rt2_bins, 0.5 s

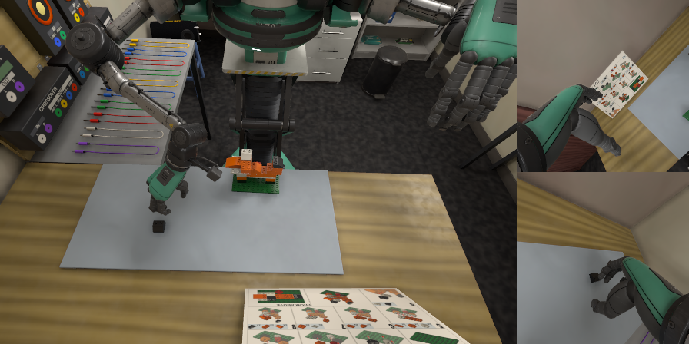R 494 -241 115, -6 -7 -100, 75 -66 0, 43, tips 16 18 124, 24 76 125, 7 76 125, -10 40 66, -22 39 60. L 458 261 486, 0 0 -100, -97 25 0, 96, tips 15 12 123, 21 -106 124, 4 -106 125, -13 -107 122, -28 -104 102. Base. Camera 773 -18 739, -53 1 -85, -3 100 3

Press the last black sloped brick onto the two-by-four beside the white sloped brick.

0 145 107 119 120 137 54 142 128 128 128 128 128 128 128 128 128 128 128 128 128 128 128 128 128 128 128 128 128 0 128 128 128 128 128 128 128 128 128 128 128 128 128 128 128 128 128 128
